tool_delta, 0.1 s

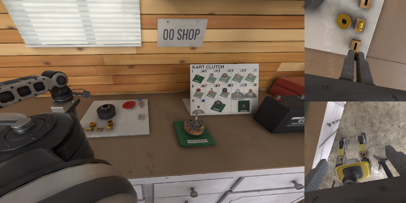R 285 15 15, 0 100 0, 64 0 -77, 110. L -360 370 402, 0 100 0, 5 0 -100, 6. Base. Head 50 33. Camera 448, 0 54 84, 100 0 0

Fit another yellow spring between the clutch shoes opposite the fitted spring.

R500500500 L511500469500500498494 B500500500
